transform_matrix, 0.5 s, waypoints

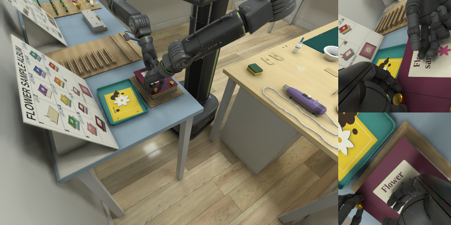R 449 164 886, 23 95 -21, -5 -21 -98, 18, tips 13 24 104, 20 55 105, 5 54 105, -8 34 56, -18 33 50. L 505 227 859, -1 1 -100, -54 84 2, 17, tips 13 -26 105, 20 -57 105, 5 -53 105, -8 -34 56, -18 -32 50. Base. Camera 845 656 1368, -45 -46 -77, -72 69 1
right matrix: 0.972 -0.045 0.231 0.449 -0.235 -0.208 0.949 0.164 0.005 -0.977 -0.212 0.886; gripper: 0.018; thumb: 0.013 0.024 0.104; index: 0.020 0.055 0.105; middle: 0.005 0.054 0.105; ring: -0.008 0.034 0.056; little: -0.018 0.033 0.050
left matrix: -0.839 -0.544 -0.007 0.505 -0.544 0.839 0.014 0.227 -0.002 0.015 -1.000 0.859; gripper: 0.017; thumb: 0.013 -0.026 0.105; index: 0.020 -0.057 0.105; middle: 0.005 -0.053 0.105; ring: -0.008 -0.034 0.056; little: -0.018 -0.032 0.050
base: 0.000 0.000 0.000

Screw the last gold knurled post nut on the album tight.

right matrix: 0.971 -0.045 0.234 0.450 -0.238 -0.201 0.950 0.163 0.005 -0.979 -0.206 0.881; gripper: 0.022; thumb: 0.013 0.025 0.104; middle: 0.005 0.062 0.106
left matrix: -0.743 -0.669 0.000 0.505 -0.669 0.743 -0.004 0.225 0.003 -0.004 -1.000 0.857; gripper: 0.000; thumb: 0.012 -0.026 0.104; index: 0.020 -0.046 0.105; middle: 0.005 -0.051 0.105; ring: -0.008 -0.033 0.056; little: -0.017 -0.032 0.050
